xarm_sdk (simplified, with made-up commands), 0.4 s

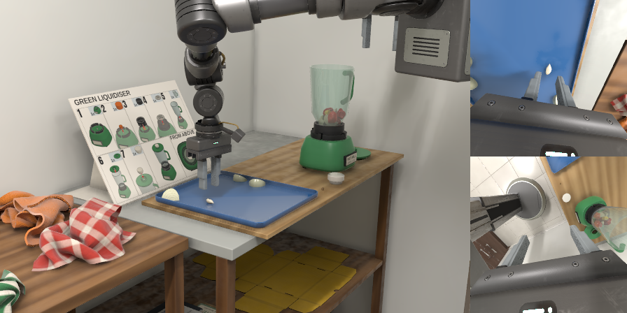R 320 40 405, 0 0 -100, 98 17 0, 82. L 436 471 71, 0 0 -100, -26 97 0, 30. Camera -840 1143 534, 83 -49 -26, -50 -86 1
right.set_servo_cartesian([320.4, 39.9, 404.7, 180.0, 0.1, 100.0])
right.set_gripper_position(635)
left.set_servo_cartesian([436.4, 470.6, 70.7, -179.9, 0.0, -165.0])
left.set_gripper_position(231)

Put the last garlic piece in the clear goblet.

right.set_servo_cartesian([320.2, 39.9, 404.7, 180.0, 0.1, 99.9])
left.set_servo_cartesian([435.5, 470.3, 32.3, -179.9, 0.0, -165.1])
